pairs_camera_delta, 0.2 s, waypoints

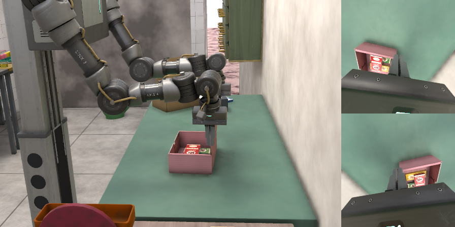R 135 94 1377, 6 91 41, -98 -2 18, 2. L 192 -4 1683, 2 98 19, 99 1 -17, 2. Base. Camera 654, -4 -95 -30

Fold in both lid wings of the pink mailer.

R: position x=-32 y=-2 z=+15 rotation rx=+1.9 ry=+33.7 rz=+7.4 grip=-2 | L: position x=-34 y=+4 z=-3 rotation rx=-2.8 ry=-31.4 rz=-13.2 grip=-2 | base forward=+0 left=+0 turn_left=+0.0
